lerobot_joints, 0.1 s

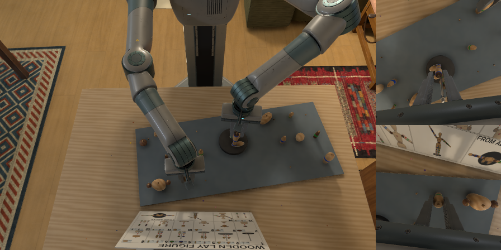R joints 86 2 -94 36 -89 85 -152, 801 -63 64, 0 0 -100, 10 -100 0, 26. L joints 113 22 -124 93 -69 66 54, 642 124 137, 0 0 -100, -10 -99 0, 26. Torso joints 761. Base. Camera 1128 7 1089, -48 -6 -88, -3 100 -6
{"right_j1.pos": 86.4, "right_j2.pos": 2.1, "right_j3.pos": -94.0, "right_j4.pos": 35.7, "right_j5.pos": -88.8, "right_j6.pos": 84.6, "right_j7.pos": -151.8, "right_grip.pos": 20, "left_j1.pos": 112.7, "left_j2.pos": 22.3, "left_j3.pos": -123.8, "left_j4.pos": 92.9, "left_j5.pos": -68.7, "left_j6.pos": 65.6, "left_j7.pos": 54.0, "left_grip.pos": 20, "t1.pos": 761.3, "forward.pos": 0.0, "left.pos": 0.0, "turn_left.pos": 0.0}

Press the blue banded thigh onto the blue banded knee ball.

{"right_j1.pos": 87.4, "right_j2.pos": 2.9, "right_j3.pos": -93.9, "right_j4.pos": 37.9, "right_j5.pos": -88.7, "right_j6.pos": 85.4, "right_j7.pos": -150.3, "right_grip.pos": 0, "left_j1.pos": 113.7, "left_j2.pos": 23.1, "left_j3.pos": -123.3, "left_j4.pos": 92.1, "left_j5.pos": -67.6, "left_j6.pos": 67.2, "left_j7.pos": 52.9, "left_grip.pos": 20, "t1.pos": 761.3, "forward.pos": 0.0, "left.pos": 0.0, "turn_left.pos": 0.0}
